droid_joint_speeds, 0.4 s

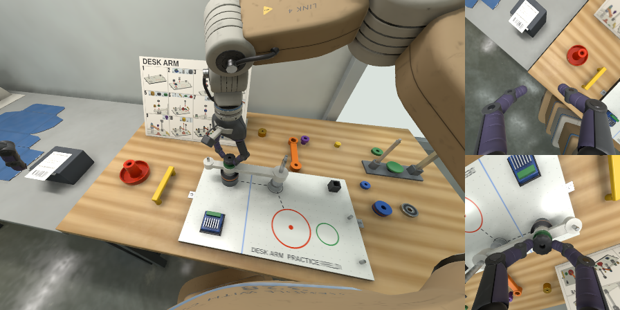R joints 119 0 -112 82 -71 30 131, 409 -77 952, 0 0 -100, 75 66 0, 28, tips 0 -23 146, 0 22 146. L joints 157 47 -125 125 -81 25 -92, 360 355 1077, 28 10 -95, 35 -94 0, 52, tips 0 34 146, 0 -34 146. Torso joints 456. Base. Head -13 49. Camera 101 -16 1322, 64 -15 -75, -22 -98 0

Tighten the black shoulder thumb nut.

[0.00, 0.02, 0.01, 0.04, 0.01, -0.02, 0.10, 0.75, 0.000, -0.076, 0.030, 0.000, 0.106, 0.052, 0.00, 0.00, 0.00, 0.01, 0.00, 0.00, 0.01, 0.59, 0.000, 0.000, 0.000, 0.000, 0.000, 0.000, 0.001, 0.000, 0.000, 0.000, 0.00, 0.00]
